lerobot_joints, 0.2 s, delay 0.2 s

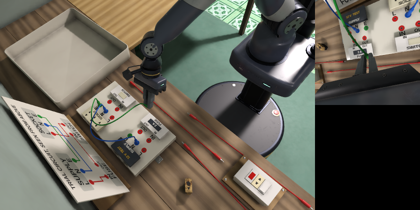R joints 27 45 86 33 38 -52, 565 -170 114, 37 19 -91, 6 -98 -18, 9. Torso joints 527. Camera 827 196 853, -33 -39 -86, -70 71 -6
{"j1.pos": 26.7, "j2.pos": 45.0, "j3.pos": 85.8, "j4.pos": 32.7, "j5.pos": 38.3, "j6.pos": -52.0, "grip.pos": 9, "t1.pos": 526.5}

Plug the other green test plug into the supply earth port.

{"j1.pos": 28.1, "j2.pos": 48.8, "j3.pos": 84.0, "j4.pos": 55.5, "j5.pos": 32.7, "j6.pos": -84.1, "grip.pos": 0, "t1.pos": 526.4}
